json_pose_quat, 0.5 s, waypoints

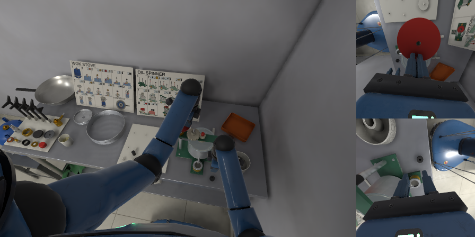R 436 -105 134, 0 0 -100, -100 5 0, 35. L 565 46 272, 0 0 -100, 97 -24 0, 7. Base. Camera 103 12 951, 58 10 -81, 17 -98 0
{"right": {"position": [0.436, -0.105, 0.134], "rotation": [0.000, -0.688, 0.726, -0.002], "gripper": 0.035}, "left": {"position": [0.565, 0.046, 0.272], "rotation": [0.001, -0.788, -0.616, 0.001], "gripper": 0.007}, "base": [0.000, 0.000, 0.000]}

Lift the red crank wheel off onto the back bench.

{"right": {"position": [0.483, -0.064, 0.221], "rotation": [0.000, -0.696, 0.718, -0.002]}, "left": {"position": [0.476, 0.123, 0.202], "rotation": [0.001, -0.893, -0.450, 0.001], "gripper": 0.000}}
